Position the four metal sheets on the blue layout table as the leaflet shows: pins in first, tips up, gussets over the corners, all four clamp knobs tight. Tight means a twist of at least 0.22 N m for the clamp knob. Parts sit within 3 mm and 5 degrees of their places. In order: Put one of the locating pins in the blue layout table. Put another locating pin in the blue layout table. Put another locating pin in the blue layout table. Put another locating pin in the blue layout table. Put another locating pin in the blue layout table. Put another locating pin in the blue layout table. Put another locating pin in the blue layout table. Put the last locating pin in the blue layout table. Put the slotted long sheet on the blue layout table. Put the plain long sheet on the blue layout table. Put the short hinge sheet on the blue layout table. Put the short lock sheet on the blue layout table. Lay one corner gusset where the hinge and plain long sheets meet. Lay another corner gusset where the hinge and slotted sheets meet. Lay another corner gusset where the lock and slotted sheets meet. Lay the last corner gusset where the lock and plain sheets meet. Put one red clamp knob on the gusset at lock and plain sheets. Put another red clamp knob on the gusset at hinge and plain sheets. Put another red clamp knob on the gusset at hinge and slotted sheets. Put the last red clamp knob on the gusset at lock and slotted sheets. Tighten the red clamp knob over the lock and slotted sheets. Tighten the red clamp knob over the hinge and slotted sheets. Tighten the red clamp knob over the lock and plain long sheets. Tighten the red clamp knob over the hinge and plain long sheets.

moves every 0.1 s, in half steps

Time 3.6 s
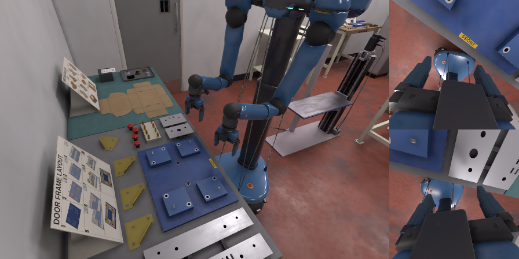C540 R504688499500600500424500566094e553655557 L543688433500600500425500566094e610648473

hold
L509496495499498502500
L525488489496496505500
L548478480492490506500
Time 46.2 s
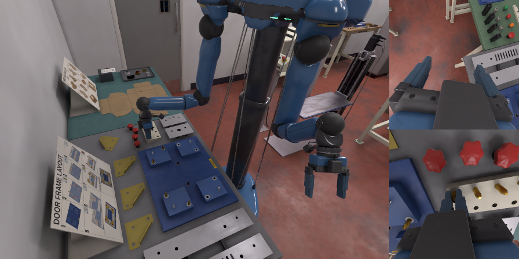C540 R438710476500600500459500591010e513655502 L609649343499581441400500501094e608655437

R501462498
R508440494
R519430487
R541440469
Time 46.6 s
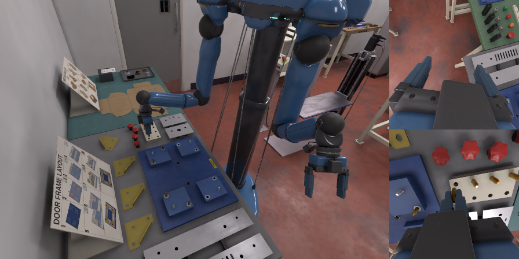C540 R440699475499600500459500591010e514655502 L609649343500581441400500501094e608655437

R563458449
R583478434
R594494427
R598500423
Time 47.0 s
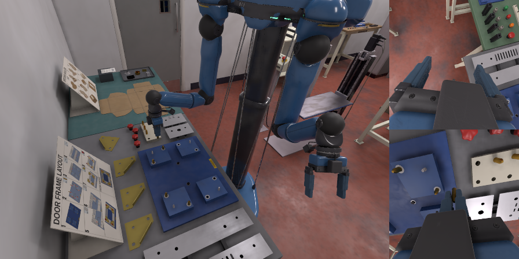C540 R457693461499600501459499591010e520655505 L609649343500581441400500501094e608655437

R598500423
R598500423
R599502421
R599502421
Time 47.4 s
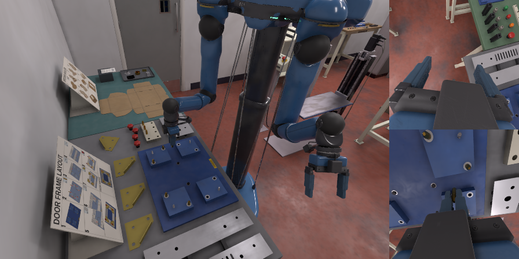C540 R478693444499600501459499591010e522655508 L609649343500581441400500501094e608655437

R599500421
R599500421
R601500423
R601500423
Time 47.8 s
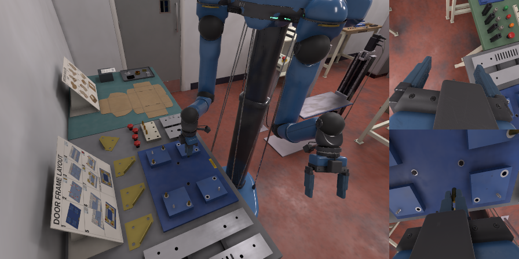C540 R500693427499600501459499591010e519655502 L609649343500581441400500501094e608655437

R599500421
R595502423
R591504428
R578514440
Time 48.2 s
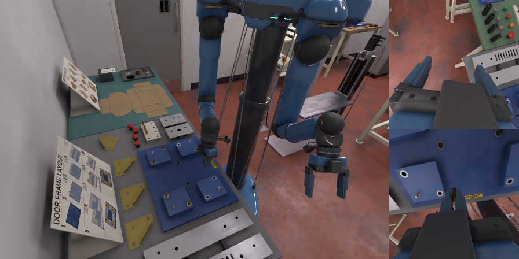C540 R521693411499600501459499591010e520654488 L609649343500581441400500501094e608655437

R558526455
R533534473
R513534490
R504522498
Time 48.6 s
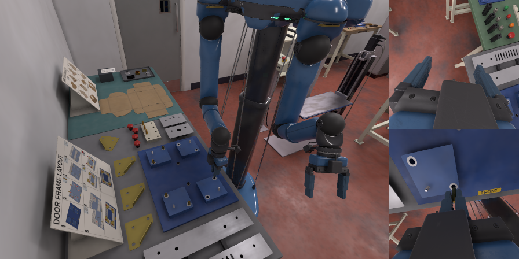C540 R530700404500600501459499591010e522652483 L609649343499581441400500501094e608655437

R500506500498500499500
R500500500
hold
hold
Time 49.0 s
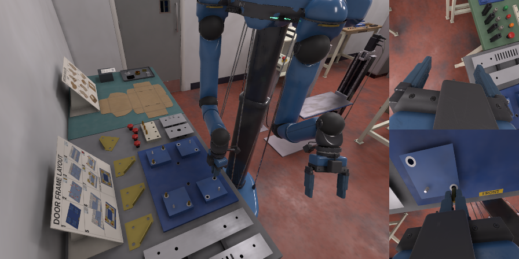C540 R530701404500600500459500591010e522653483 L609649343499581441400500501094e608655437

R500500500
R500502497
R500506497
R500510500
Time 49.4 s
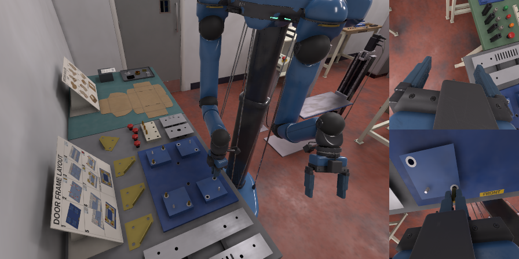C540 R530702404500600500459500591010e522652483 L609649343499581441400500501094e608655437

R500510500
R500510500
R500510500
R500512500
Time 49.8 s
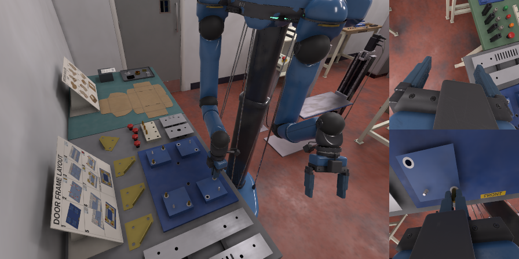C540 R530704404500600500459500591010e522653483 L609649343499581441400500501094e608655437

R500510500
R500510500
R500510500
R500510500
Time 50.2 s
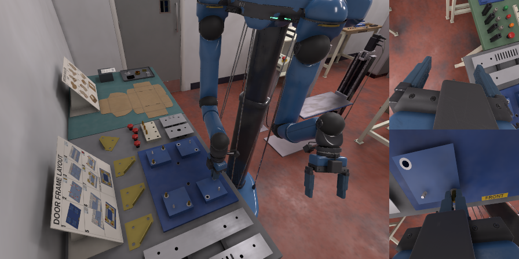C540 R530707404500600500459500591010e522653483 L609649343499581441400500501094e608655437

R500510500
R500510500
R500510500
hold
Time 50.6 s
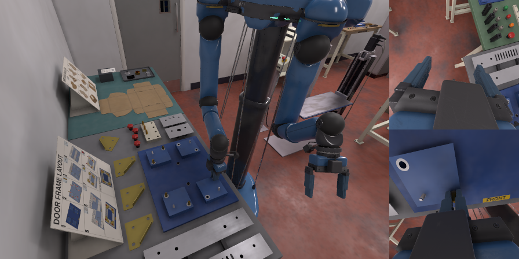C540 R530708404500600500459500591010e522653483 L609649343499581441400500501094e608655437

hold
hold
R502504501500500500520
hold
R500502500
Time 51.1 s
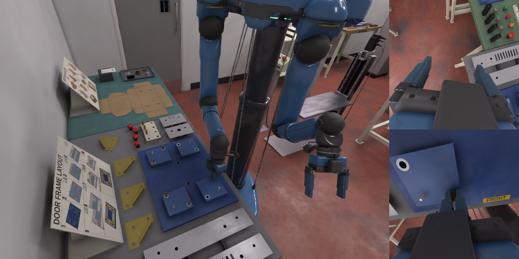C540 R530708404500600500459500591011e522653484 L609649343499581441400500501094e608655437

hold
R500498500
hold
R502494501
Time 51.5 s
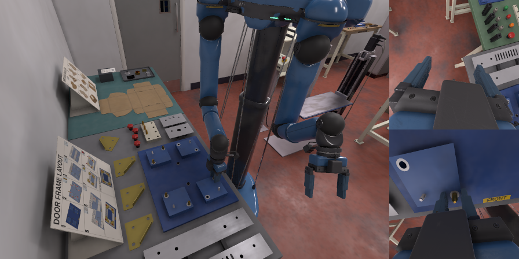C540 R530709404500600500459500591030e522653484 L609649343499581441400500501094e608655437

R502480501
R497468503
R482462516
R463464532
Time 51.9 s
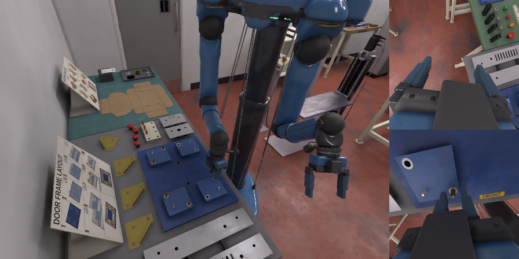C540 R528702405500600500459500591030e522653485 L609649343499581441400500501094e608655437

R438476553
R418488570
R409496578
R405498580502500501500
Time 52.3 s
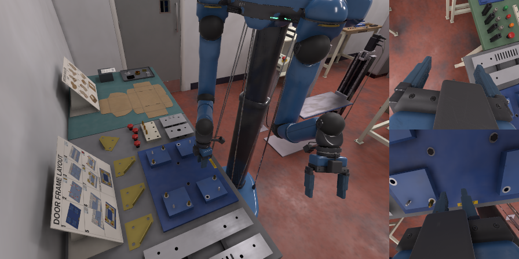C540 R512699419501600499459501591030e519655498 L609649343499581441400500501094e608655437

R405500580
R407500581
R407500581
R407500581
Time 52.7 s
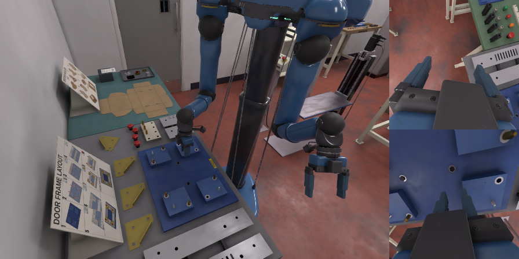C540 R491699437501600500459501591030e522655509 L609649343499581441400500501094e608655437

R405502580
R404500581
R404500581
R404502581
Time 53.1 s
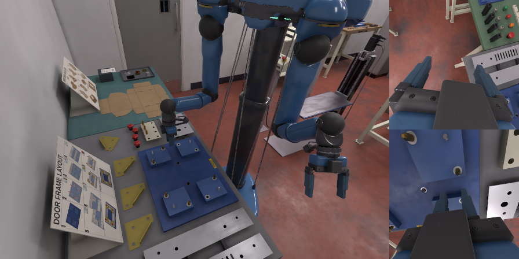C540 R470698455501600499459501591030e526655510 L609649343499581441400500501094e608655437

R404502581
R405500583
R404498581
R405500580
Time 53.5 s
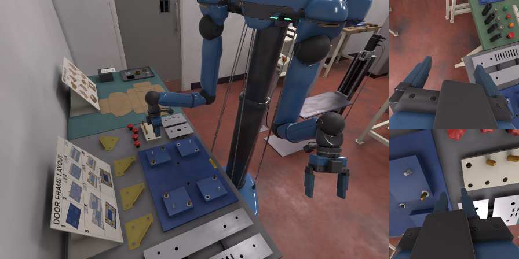C540 R449698473501600499459501591030e520655505 L609649343499581441400500501094e608655437

R417502572
R430504559
R451508540
R474510522
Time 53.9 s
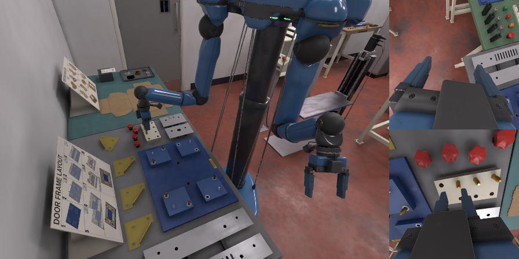C540 R434700485501600499459501591030e511655503 L609649343499581441400500501094e608655437

R490506509
hold
R497500500502500501500
hold
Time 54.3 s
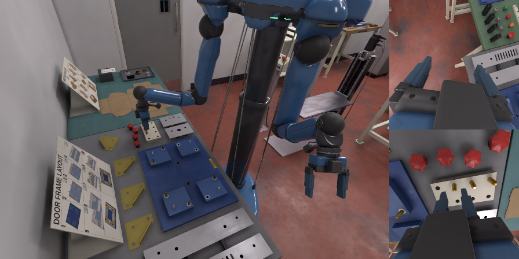C540 R433700487500600500459500591030e510654502 L609649343499581441400500501094e608655437

R500504500
R500518500
R499536502
R499544502
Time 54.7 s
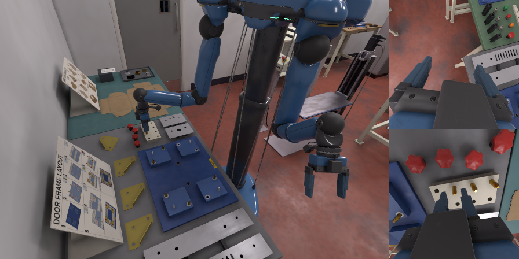C540 R432705487500600501459499591030e510655503 L609649343499581441400500501094e608655437

R500540500
R500524500
hold
hold
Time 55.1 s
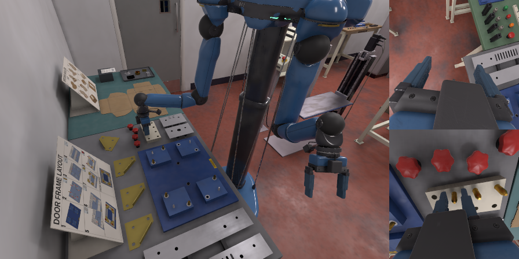C540 R432711487500600501459499591030e511655503 L609649343499581441400500501094e608655437

R500500500500500500470
hold
hold
hold
hold
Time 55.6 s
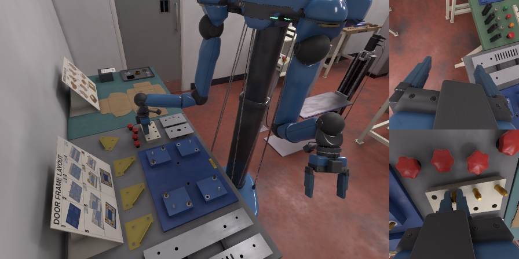C540 R432711487500600501459499591011e511655503 L609649343499581441400500501094e608655437

hold
hold
hold
R502480501
R503458500
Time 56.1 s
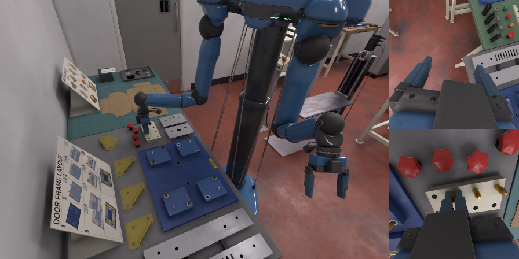C540 R432709487500600501459499591010e511655503 L609649343499581441400500501094e608655437

R506438492
R517428480
R537440453
R557462428
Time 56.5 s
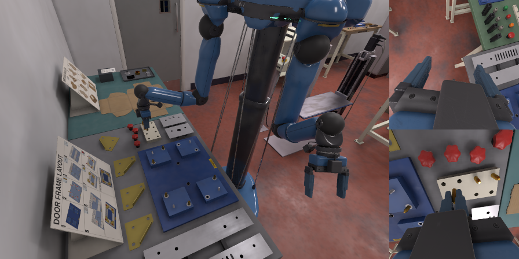C540 R437695481499600501459499591010e512655502 L609649343500581441400500501094e608655437

R573482410
R580494400
R582500399
R582500399
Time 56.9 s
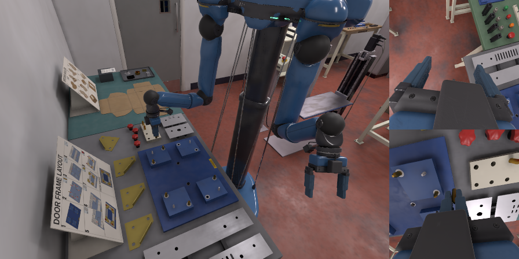C540 R454693460499600501459498591010e518655503 L609649343500581441400500501094e608655437

R583500397
R583502397
R583502397497500497500
R584500396
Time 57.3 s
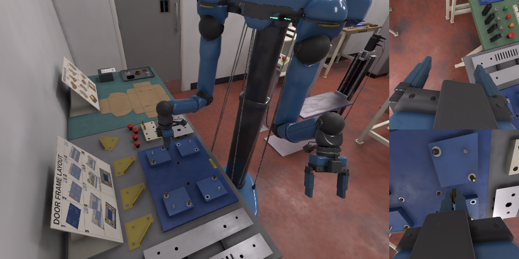C540 R472693438499600501459499591010e517655500 L609649343500581441400500501094e608655437

R584500396
R583500397
R583500397
R584498396
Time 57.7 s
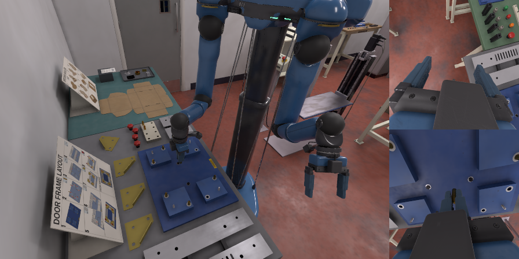C540 R490693416500600501459499591010e515654489 L609649343500581441400500501094e608655437

R583498397
R583500397
R583500397
R580502400
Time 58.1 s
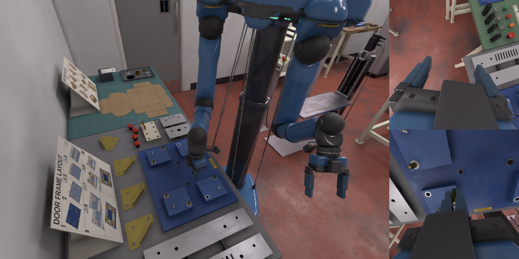C540 R508693393500600501459499591010e517649471 L609649343500581441400500501094e608655437

R568514416
R551524439
R531532463
R513534485
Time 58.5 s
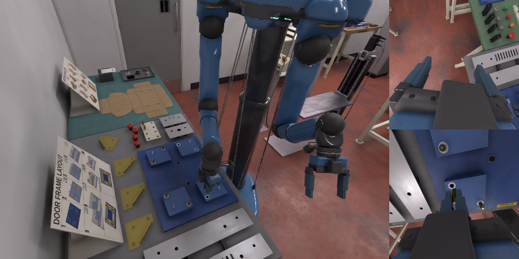C540 R520698379500600501459499591010e520643459 L609649343499581441400500501094e608655437

R504522495
hold
R500500500
hold
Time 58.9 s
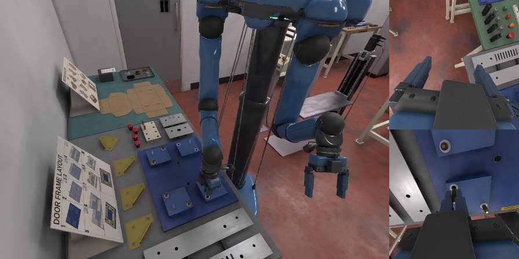C540 R520701379500600500459500591010e520643459 L609649343499581441400500501094e608655437

hold
R498500499
R497500497
R498504499
